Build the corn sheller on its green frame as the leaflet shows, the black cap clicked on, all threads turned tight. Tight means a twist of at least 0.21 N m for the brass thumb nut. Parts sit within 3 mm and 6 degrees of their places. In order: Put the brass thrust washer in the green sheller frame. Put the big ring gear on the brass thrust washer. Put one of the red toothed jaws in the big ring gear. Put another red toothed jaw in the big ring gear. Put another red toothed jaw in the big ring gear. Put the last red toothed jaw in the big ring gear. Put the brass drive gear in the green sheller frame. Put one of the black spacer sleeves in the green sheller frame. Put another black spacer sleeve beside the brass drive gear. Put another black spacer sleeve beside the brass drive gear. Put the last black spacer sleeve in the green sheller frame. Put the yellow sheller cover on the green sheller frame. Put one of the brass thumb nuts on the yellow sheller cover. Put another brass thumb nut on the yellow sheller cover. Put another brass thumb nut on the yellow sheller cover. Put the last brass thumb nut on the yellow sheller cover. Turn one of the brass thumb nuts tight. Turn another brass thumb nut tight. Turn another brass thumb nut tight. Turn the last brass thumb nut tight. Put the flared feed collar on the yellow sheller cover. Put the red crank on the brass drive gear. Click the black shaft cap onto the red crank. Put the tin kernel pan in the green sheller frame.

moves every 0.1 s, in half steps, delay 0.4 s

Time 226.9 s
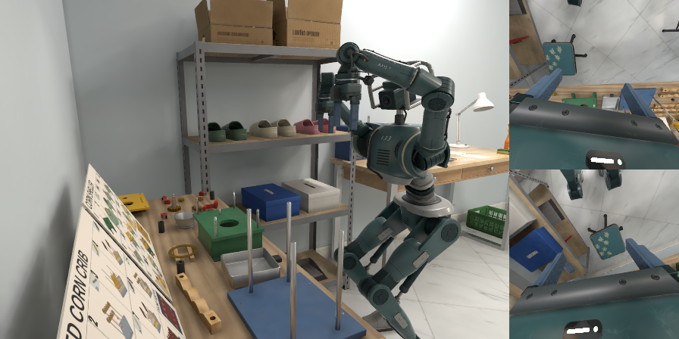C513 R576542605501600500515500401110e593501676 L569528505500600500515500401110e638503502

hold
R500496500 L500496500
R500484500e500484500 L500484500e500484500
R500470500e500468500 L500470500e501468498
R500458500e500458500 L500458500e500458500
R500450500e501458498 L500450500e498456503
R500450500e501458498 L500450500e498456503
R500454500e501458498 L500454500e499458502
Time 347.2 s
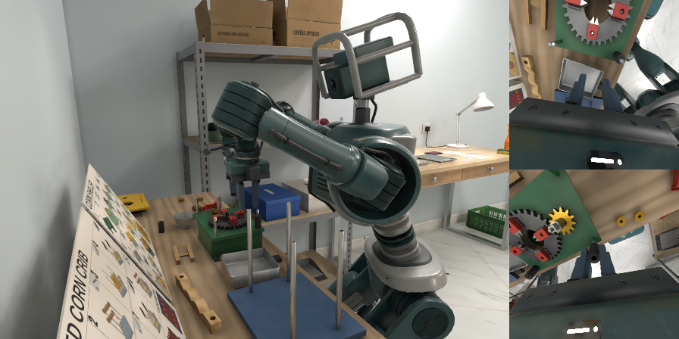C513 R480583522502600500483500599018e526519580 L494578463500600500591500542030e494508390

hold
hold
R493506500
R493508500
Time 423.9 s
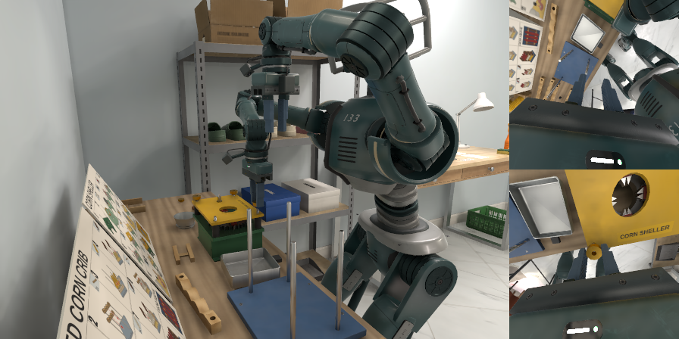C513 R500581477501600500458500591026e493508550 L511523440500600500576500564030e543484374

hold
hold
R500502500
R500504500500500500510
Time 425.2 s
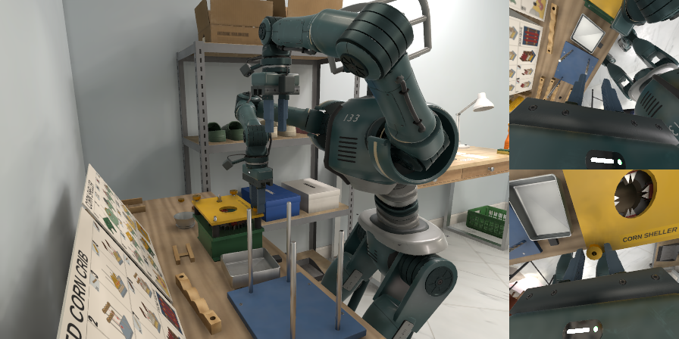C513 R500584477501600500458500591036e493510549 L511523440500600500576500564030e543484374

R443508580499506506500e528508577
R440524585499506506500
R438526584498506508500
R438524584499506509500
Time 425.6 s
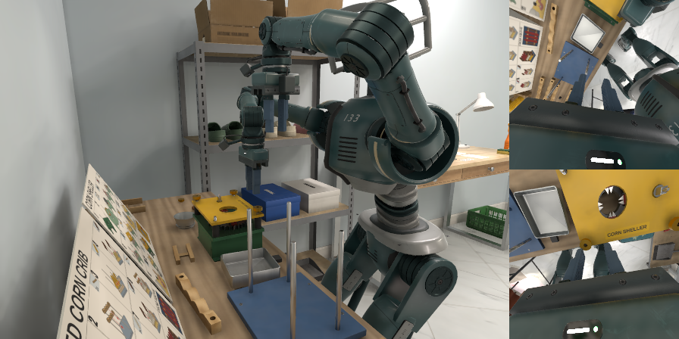C513 R496571483499600500459499591036e496505556 L511523440500600500576500564030e543484374

R439524587500506507500
R441524584500506507500
R440524585499506509500
R438524584498506508500e538518546
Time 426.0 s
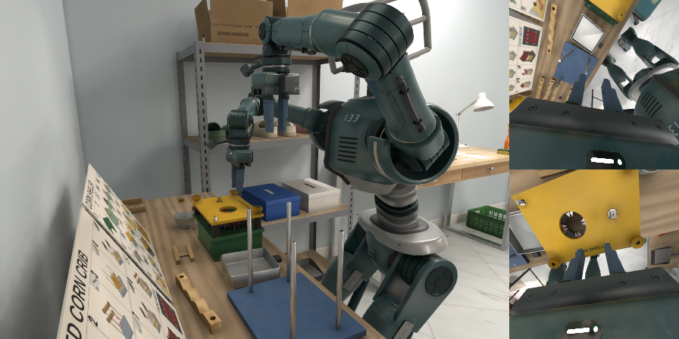C513 R483576502494600499464499593036e503509573 L511523440500600500576500564030e543484374

R440524585498506508500e534514537
R438522584499506509500
R441522584499506506500
R441524584499506506500
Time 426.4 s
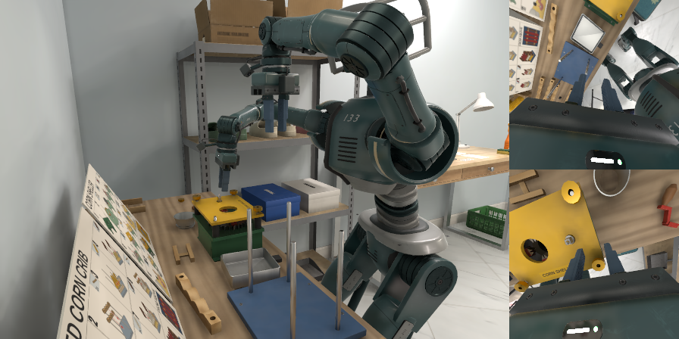C513 R470581521488599498468498595036e511515586 L511523440500600500576500564030e543484374

R440524585498506508500
R438524584498506508500
R438522584498506508500
R440522585498506508500
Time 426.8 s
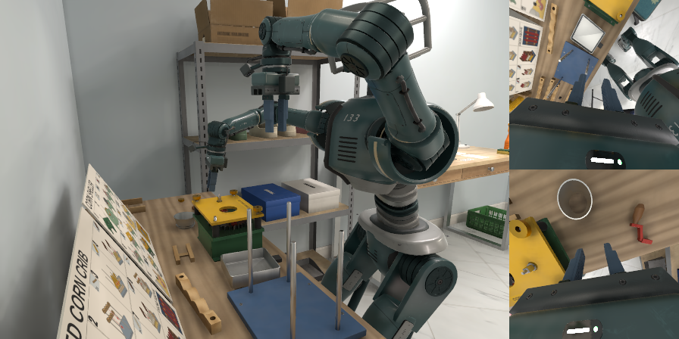C513 R456586540483599498473498596036e518519593 L511523440500600500576500564030e543483374

R440524585498506508500e493510496
R438524584498506508500e489508491
R440522581499504509500e480512486
R439522583499506509500e475516480
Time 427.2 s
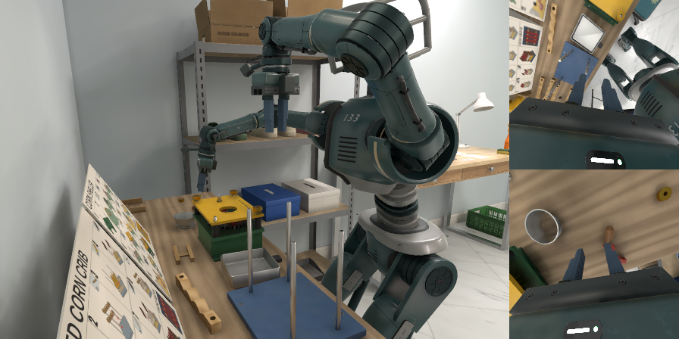C513 R443592558478598496477498597036e520523595 L511523440500600500576500564030e543483374

R439522583498506508500
R443522576498504508500
R450520568499504506503
R465512547498504503500
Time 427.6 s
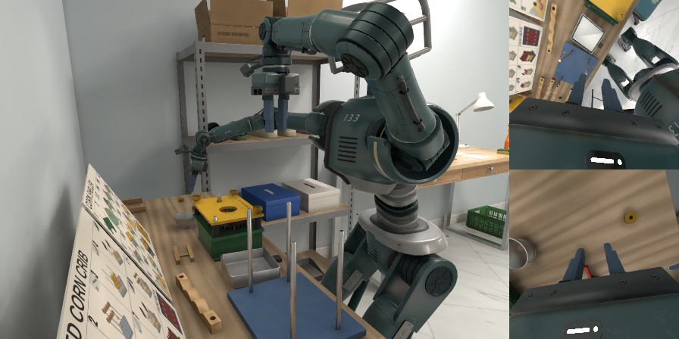C513 R430597577473596496481499598036e518525593 L511523440500600500576500564030e543483374

R478506524
R490502508
R497502501501500503500
hold
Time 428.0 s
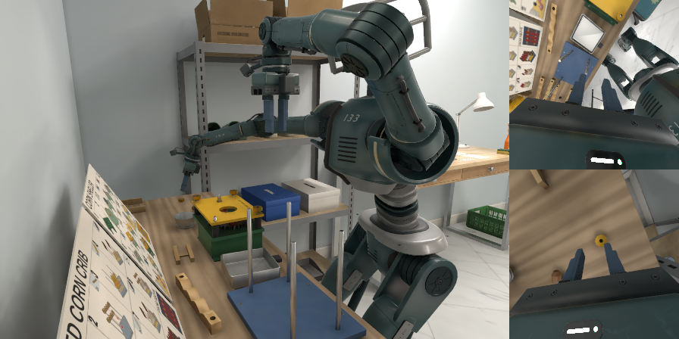C513 R419601593468595495485500599039e510531586 L511523440500600500576500564030e543484374

hold
hold
R497520501
R494540499
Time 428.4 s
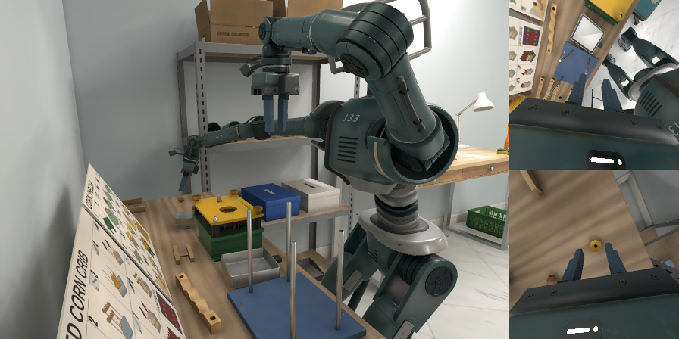C513 R417602595467594495485500599039e507534583 L511523440500600500576500564030e543484374

R495548497
R496544500
R497534501
R500526500
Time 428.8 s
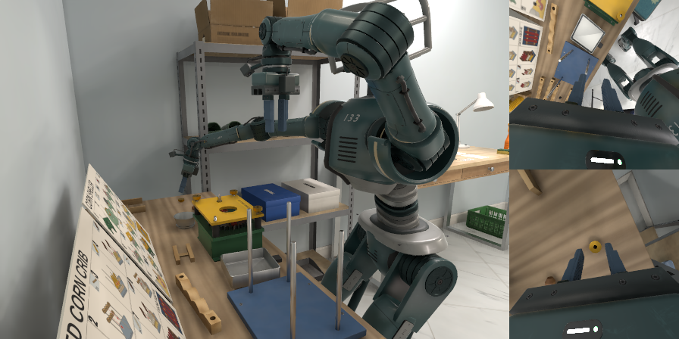C513 R417605595467594495485500599039e506534582 L512523440500600500576500564030e543484374

hold
R500504500
R500500500
R500500500501500498460
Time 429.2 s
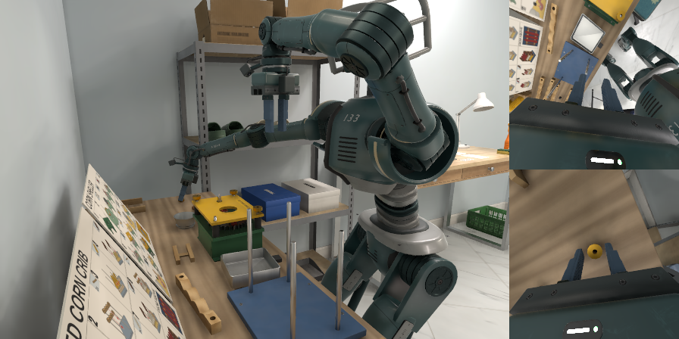C513 R416614595467594495485500599039e503541577 L511523440500600500576500564030e543484374

hold
hold
hold
hold
hold
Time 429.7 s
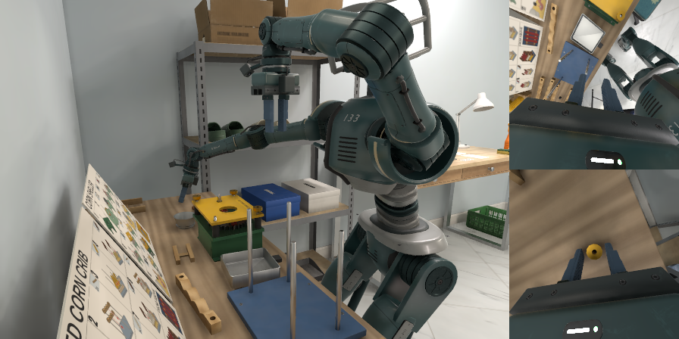C513 R416615595467594495485500599037e503542575 L511523440500600500576500564030e543484374

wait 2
R500468496
R505438487
R516430465
R524438444
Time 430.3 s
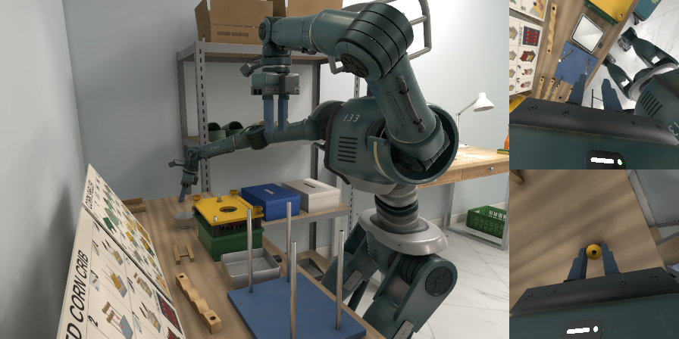C513 R416615595467594495485500599026e503542575 L511523440500600500576500564030e543484374

R529440431
R533436422
R533434417
R535434418e520460514
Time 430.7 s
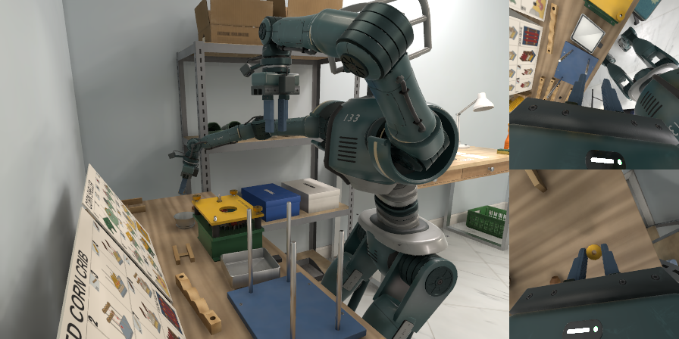C513 R418603590467594496485499599026e507534583 L511523440500600500576500564030e543484374

R534440415
R535446414
R538454409
R538460404498498499500
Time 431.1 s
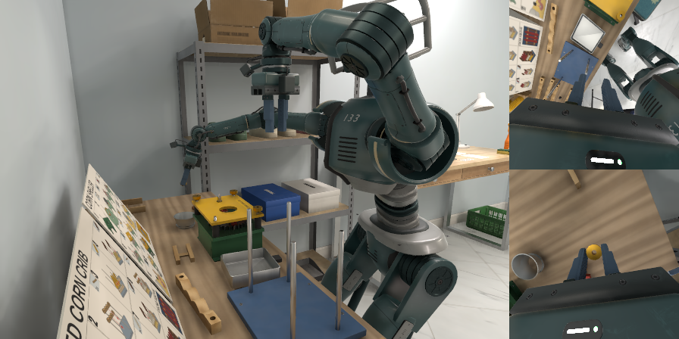C513 R425589573467594496485499599026e515524591 L511523440500600500576500564030e543484374

R539472402
R540482401
R540490401e478480475
R540496401e473478468
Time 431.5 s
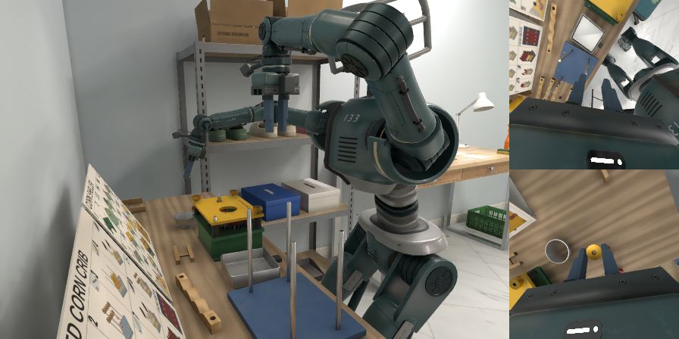C513 R433577554467594496485499599026e517518592 L511523440500600500576500564030e543484374

R540500401
R543500400
R543500400
R541500399
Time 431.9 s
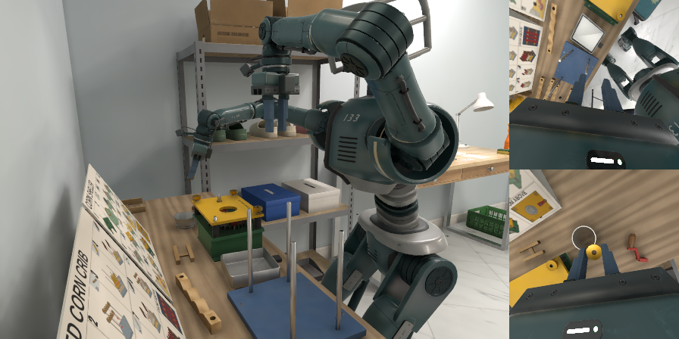C513 R442573532467594495485500599026e514514588 L511523440500600500576500564030e543483374

R540500401500498500500e463480436
R540500401e465478430
R541500399e466482424
R541500399e468488421
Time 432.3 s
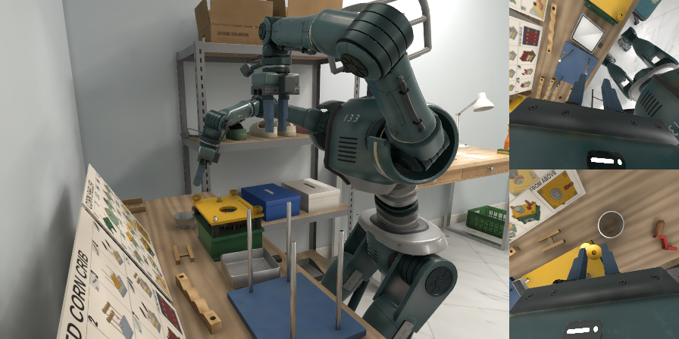C513 R451573510467594495485500599026e507511579 L511523440500600500576500564030e543484374

R542500402e473490416
R543500400e478490412
R538508409e483498420
R532518423e487504427
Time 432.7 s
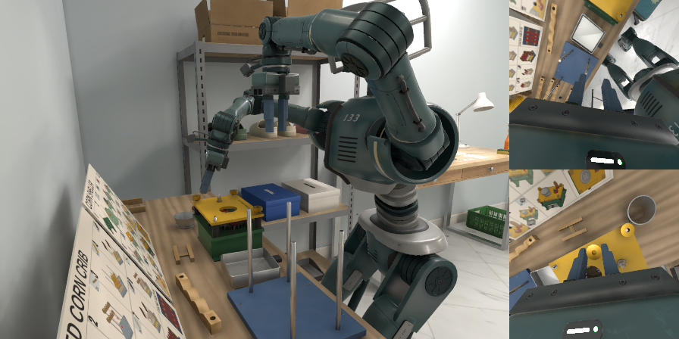C513 R460573488467594495484499599026e499507564 L511523440500600500576500564030e543483374

R520524451
R507524481
R501516498
hold
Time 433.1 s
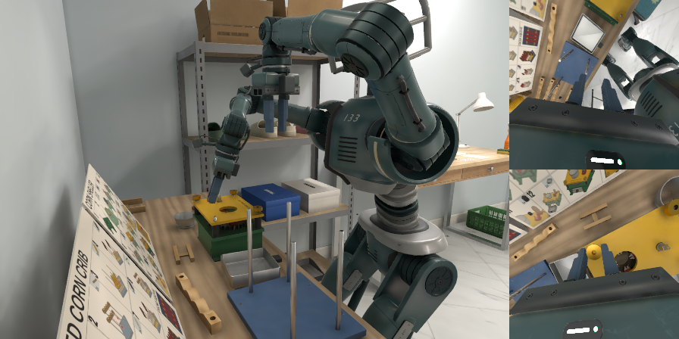C513 R468575467467594495484499599026e493505545 L511523440500600500576500564030e543483374

hold
hold
hold
R499504502
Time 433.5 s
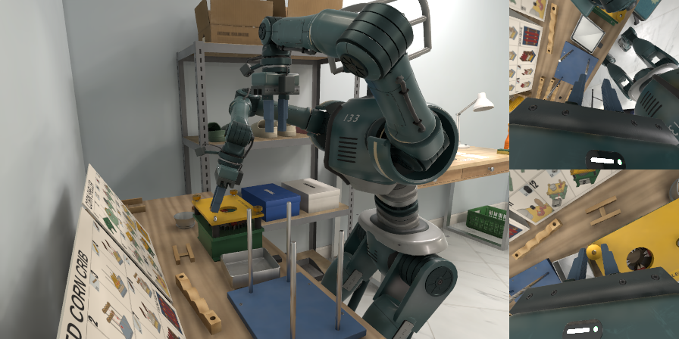C513 R470579463467594495484500599026e492507538 L511523440500600500576500564030e543484374

R499508502501500498500
R499514502
R500516500
R500516500
R500516500
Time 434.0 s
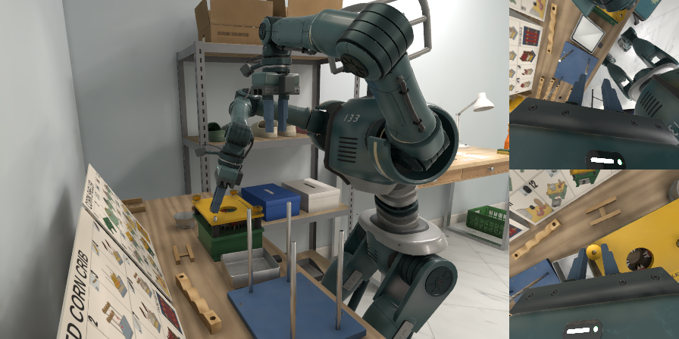C513 R470579463467594495484500599026e492507539 L511523440500600500576500564030e543484374

hold
hold
hold
R497502501
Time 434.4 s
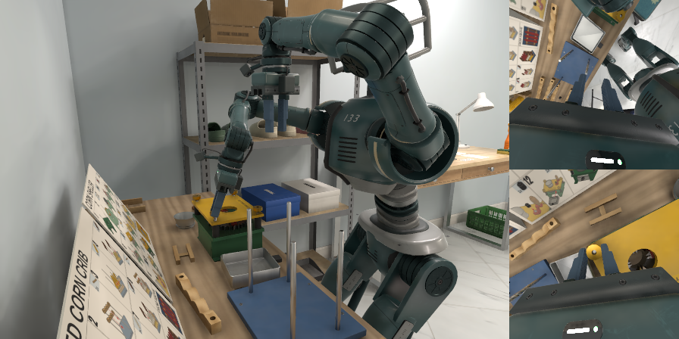C513 R470583463468595495484500599026e492509538 L511523440500600500576500564030e543484374

R497504501500500500511
R499504502
R500502500
hold
R501496498
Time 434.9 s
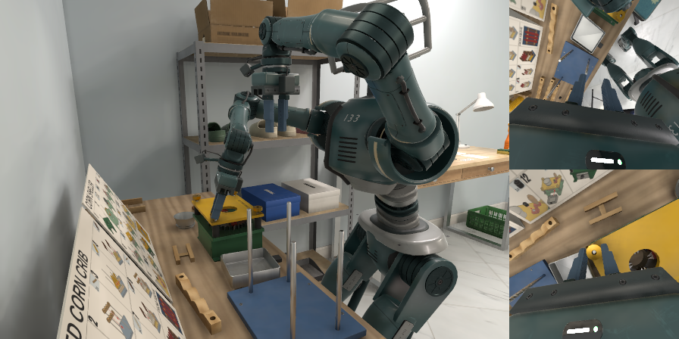C513 R470584463468595495484500599027e491510538 L511523440500600500576500564030e543484374

R500472500
R499446502500498500500
R498436508502492497500
R493444519506486494500 L499504502500498500508
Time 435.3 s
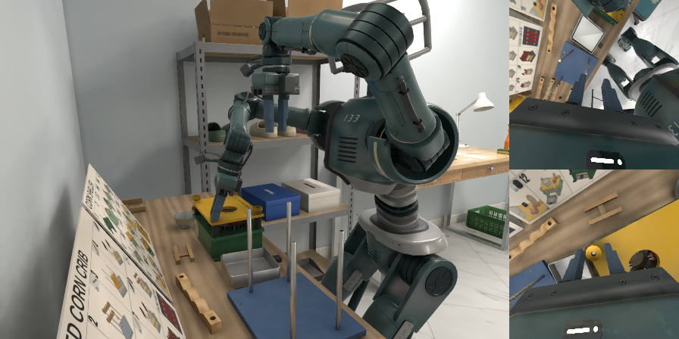C513 R470584463468595495484500599037e491510538 L511523440500600500576500564030e543484374

R482468543509480489500 L495524516500492500500
R472490563510474487500 L490548533500484500500e482498519
R468502574510470487500 L484566546500476500500e473498530
R467502576510470487500 L483578553500472500500e464502537
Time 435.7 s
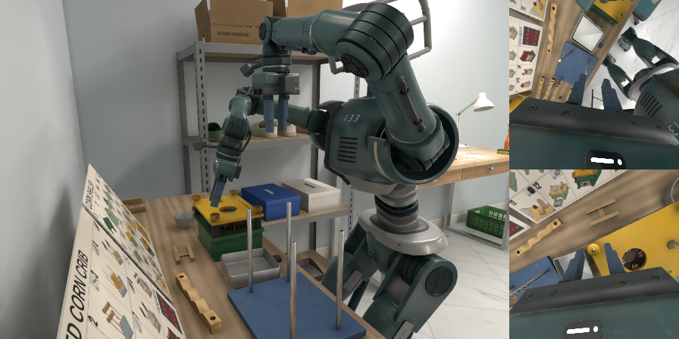C513 R469573465470595495480499598037e493506540 L511523440500600500576500565030e543484374

R466500573509470485500 L483584555500470500500
R466500573509470485500 L483584555502470501500
R468502574506468485500 L482582557502470501500
R468502574505468487500 L482582557500470500500
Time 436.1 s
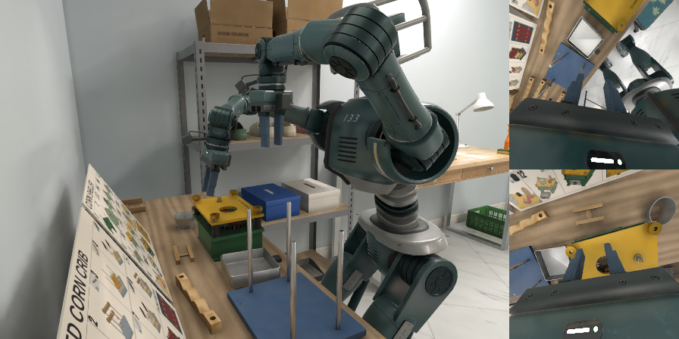C513 R463571478479598497460495592037e494506551 L509534448500600500566500575038e539483378

R468504574505470487500 L482582557500470500500
R468514569505470487500 L483582555502472501500
R479542548503478490500e499518509 L483578553502472501500
R486566527501488494500 L485572549502474501500
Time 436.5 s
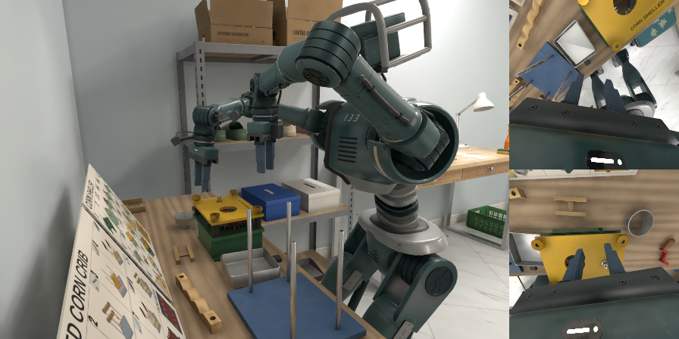C513 R456571495492600498439496580037e496510560 L505553460500600499548500588038e529486388

R494562510 L487556537502480501500
R499540502 L491534523502488501500
R501518498 L497516510500494500500
R500506500 L501504503500498500500
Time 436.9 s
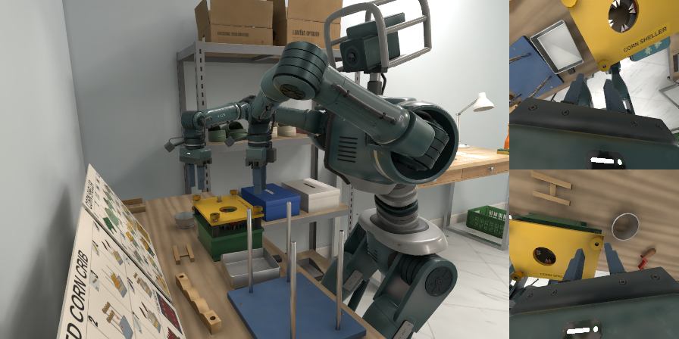C513 R451577507500600500426500567037e497513565 L502571472500600500527500596038e520491402

hold
hold
hold
L500516500e499500506
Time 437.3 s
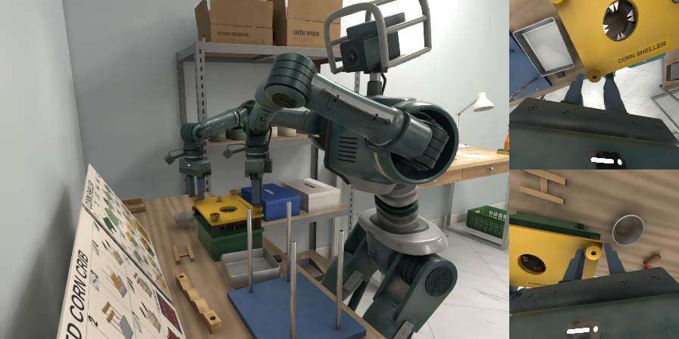C513 R450585508501600500425500566037e497518565 L500577477500600500519500598038e517495409

L499532502
L500534500
L500526500
L502516501
hold
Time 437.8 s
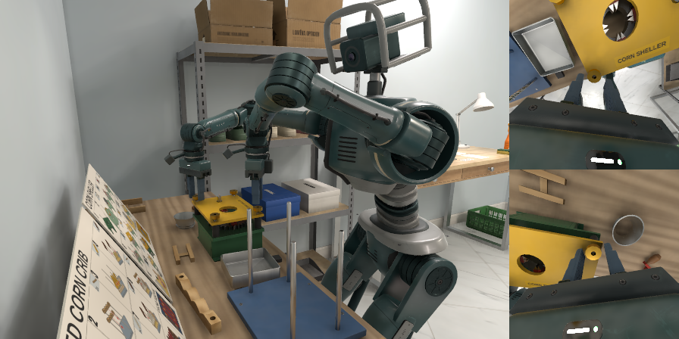C513 R450585508501600500425500566037e497518565 L500579477500600500519500598038e517495409

L500500500
hold
hold
hold
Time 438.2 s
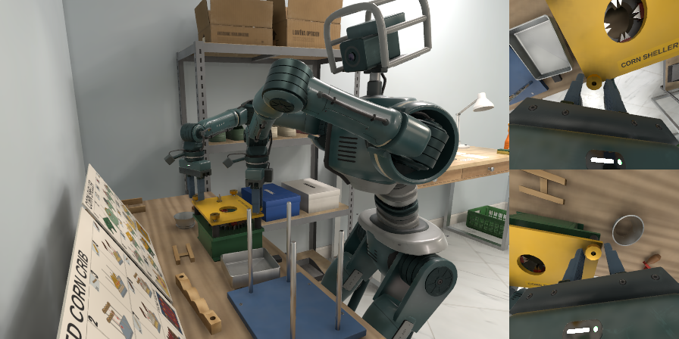C513 R450585508501600500425500566037e497518565 L500584477500600500519500598038e515497410

R500500500500460500500 L500500500500496500500
R500500500500418500500 L500500500500494500500
R500500500500406500500 L500500500500492500500
R500500500500404500500 L500500500500492500500
R500500500500404500500 L500500500500492500500
R500500500500404500500e502496501 L500500500500492500500
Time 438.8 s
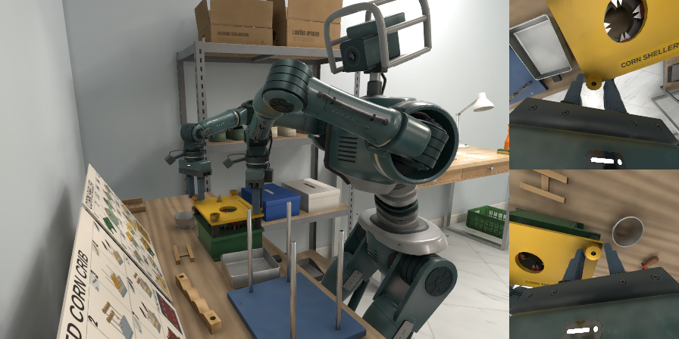C513 R450585508501600500418500557037e497518565 L500584477500600500518500598038e515497410

R500500500500404500500 L500500500500492500500
R501500498500412500500 L500500500500494500500
R500500500500444500500 L500500500500496500500
hold
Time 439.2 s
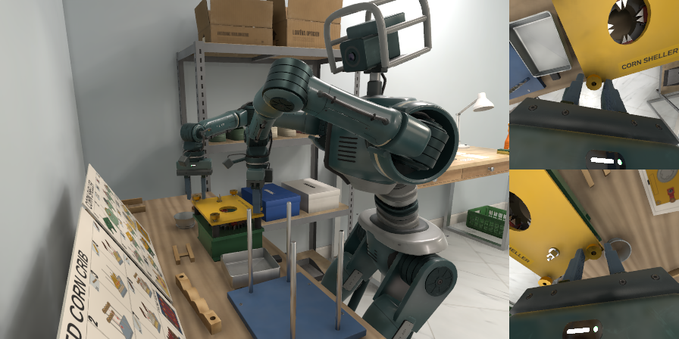C513 R450585508501600500401501488037e497520566 L500584477500600500512500599038e516497411

R500500500
R500500500500500500477 L500500500500500500476
hold
hold
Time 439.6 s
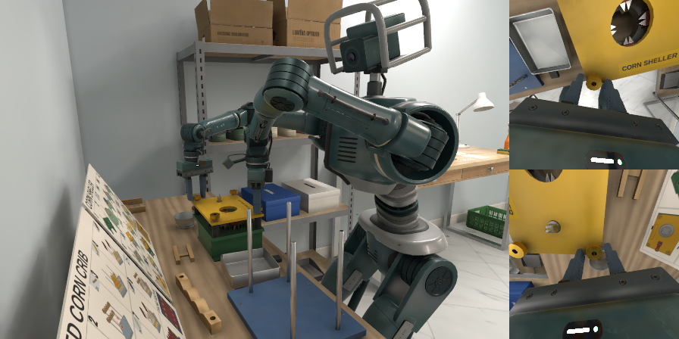C513 R450585508501600500425501434037e497520566 L500584477500600500508500600038e516497411

hold
hold
hold
hold
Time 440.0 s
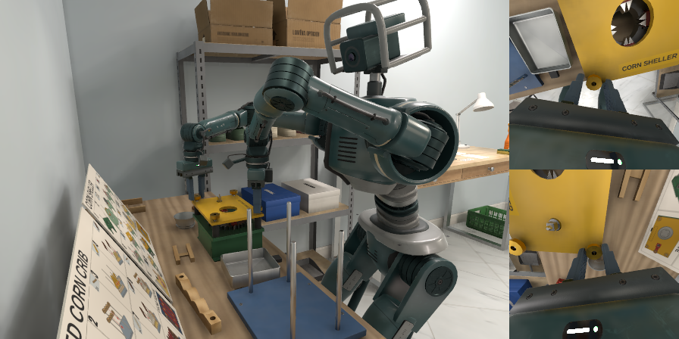C513 R450585508501600500425501433028e497520566 L500584477500600500507500600038e516497411

hold
R500500500500506500500 L500500500500506500500
R500500500500542500500 L500500500500542500500
R500500500500582500500 L500500500500580500500
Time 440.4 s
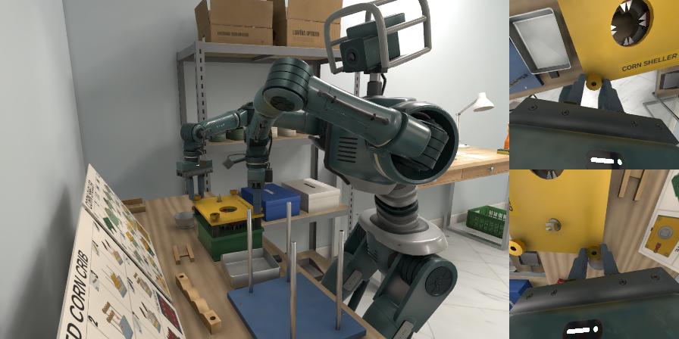C513 R450585508501600500425501434025e497520566 L500584477500600500507500600027e516497411

R500500500500598500500 L500500500500598500500
R500500500500602500500 L500500500500602500500
R500500500500602500500e499490497 L500500500500602500500e495516492
R500500500500600500500 L500500500500600500500
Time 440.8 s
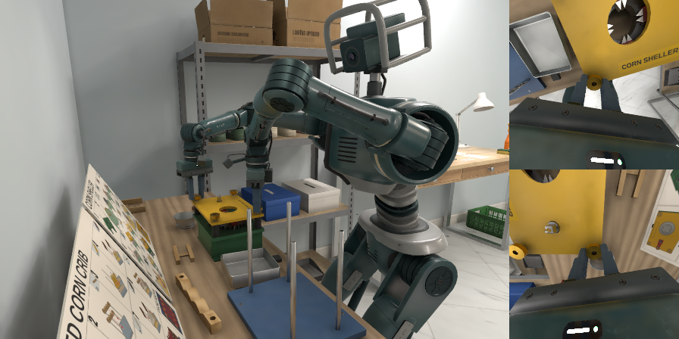C513 R450585508501600500417501444025e497520566 L500584477500600500521500598025e515498410

R500500500500600500500 L500500500500600500500
R500500500500602500500 L500500500500600500500
R500500500500602500500 L500500500500602500500
R500500500500602500500e501490498 L500500500500602500500
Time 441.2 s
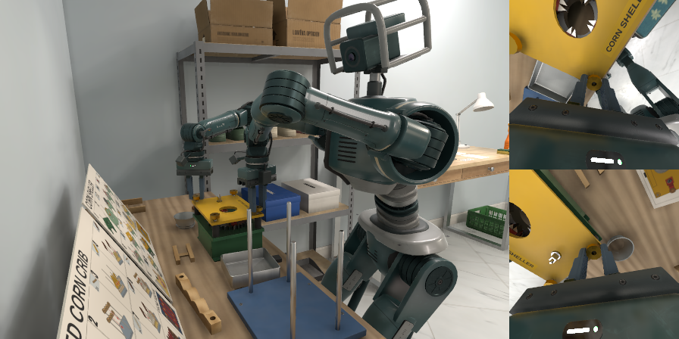C513 R450585508501600500401501517025e497519566 L500584477500600500582500557025e514503408

R498500499500600500500 L500500500500602500500
R497500501500602500500 L500500500500602500500e498510496
R497500501500604500500 L500500500502602501500
R499500502500602500500 L500500500501602503500
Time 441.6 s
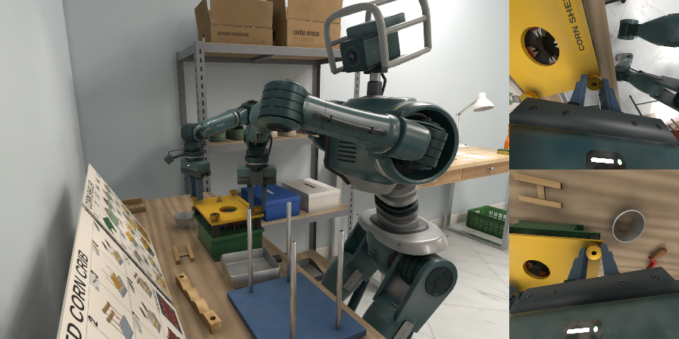C513 R450585508501600500440500580025e497518566 L500584477500600500599500484025e513507406

R499500502500600500500 L499500502499602502500
R499500502500602500500 L499500502500602500500
R499500502500602500500e500488496 L499500502500602500500e499508497
R499500502500602500500 L499500502500600500500
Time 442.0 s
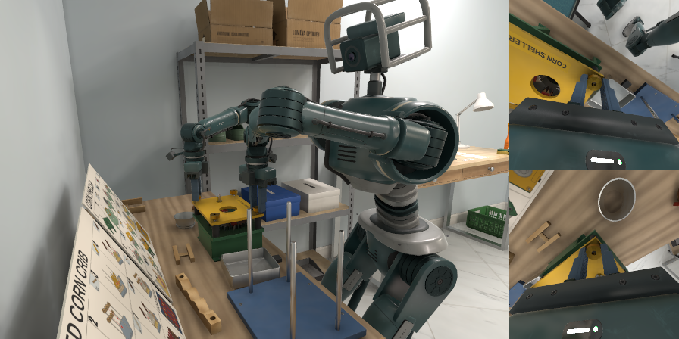C513 R450585508501600500513499599025e497516565 L500584477501600500560500420025e512510405

R499500502500602500500 L499500502500602500500
R499500502500602500500 L499500502500602500500
R499500502500602500500 L499500502500602500500
R501500503500594500500 L499500502502594501500e499506502
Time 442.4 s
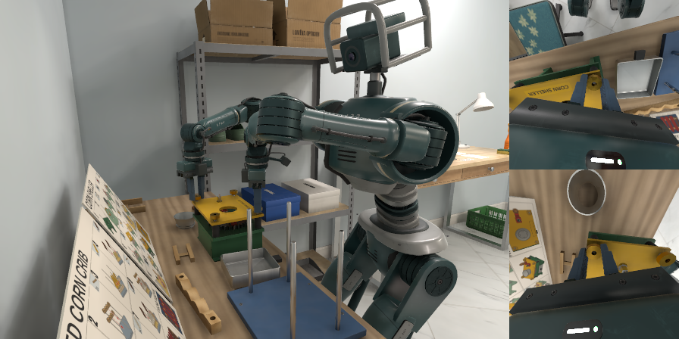C513 R450585508501600500578499563025e497514564 L500585477500600500488500401025e512513404

R501500503500560500500 L499500502502560501500
hold
hold
R501500503500500500500
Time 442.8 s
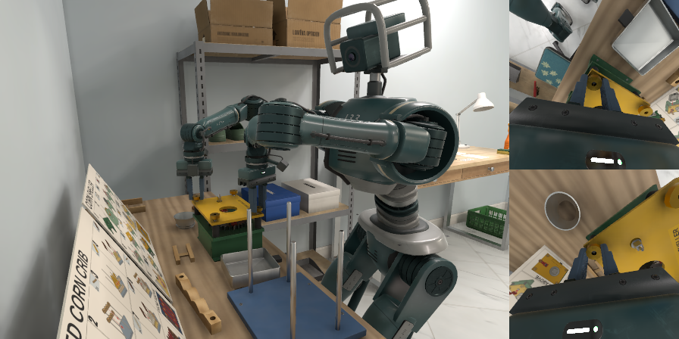C513 R450585508501600500600499500025e497513564 L500585477501600500428500430025e511516404

hold
R501500503500500500511 L499500502500500500511
hold
R501500503500498500500
R500500500
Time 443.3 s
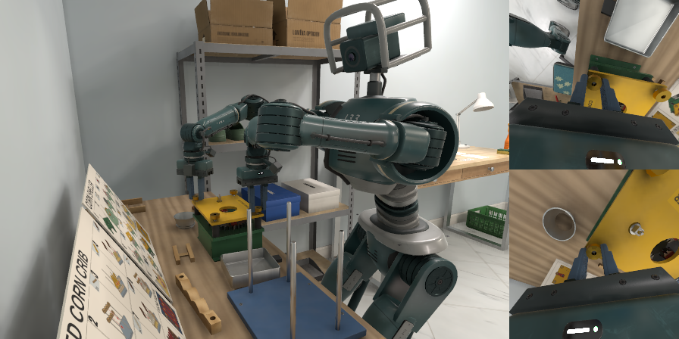C513 R450585508501600500594499465025e497512564 L500585477500600500408500460025e511516404

R501500498500492500500 L500500500500492500500
R501500498500454500500 L500500500500454500500
R500502500500414500500e500502500 L500500500500414500500
R500500500500394500500 L500500500500396500500
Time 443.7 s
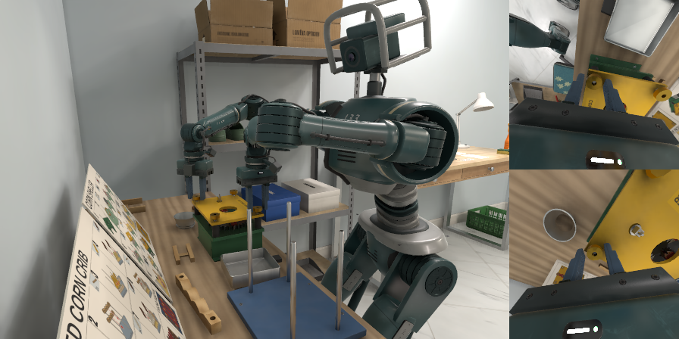C513 R450585508501600500594499465036e497512564 L500585477500600500408500460036e511516404

R498498499500392500500 L500500500500394500500
R500500500500392500500 L500500500500392500500e502482504
R500502500499392502500 L500500500500392500500
R500500500499390502500 L502500501500392500500
